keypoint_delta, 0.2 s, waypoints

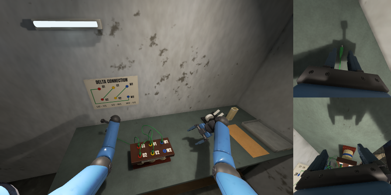R 352 689 485, -57 81 9, 34 34 -88, 94. L -323 768 584, -41 89 20, 40 -2 92, 36. Base. Camera 839, 0 56 83, 100 0 0

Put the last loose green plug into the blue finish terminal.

R500500499 L502509502496499499494497500 B500500500
